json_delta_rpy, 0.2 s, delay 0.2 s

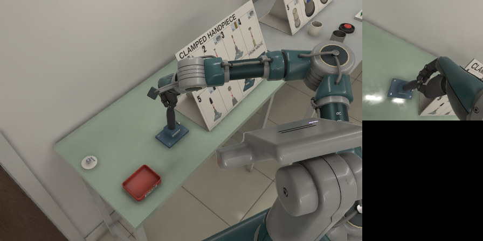R 579 -30 159, 0 0 -100, 99 11 0, 4, tips 16 38 124, 24 56 125, 6 58 125, -10 40 61, -21 40 55. Base. Camera -31 193 864, 59 -25 -77, -42 -91 -3

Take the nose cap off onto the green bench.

{"arm": {"position": {"x": 0.0, "y": 0.1, "z": 3.2}, "grip": 0.00, "little": {"little_x": -0.1, "little_y": 0.9, "little_z": -0.5}}}
